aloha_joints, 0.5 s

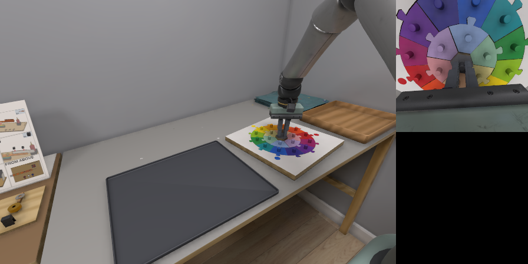R joints 26 43 -5 91 5 45 6, 538 -280 47, 0 0 -100, 63 78 0, 11. Torso joints 496. Base. Camera 95 323 437, 79 -39 -47, -47 -88 -7
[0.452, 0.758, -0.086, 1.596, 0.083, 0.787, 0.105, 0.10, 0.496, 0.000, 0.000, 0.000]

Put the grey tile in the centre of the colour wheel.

[0.453, 0.773, -0.085, 1.597, 0.084, 0.771, 0.103, 0.00, 0.496, 0.000, 0.000, 0.000]
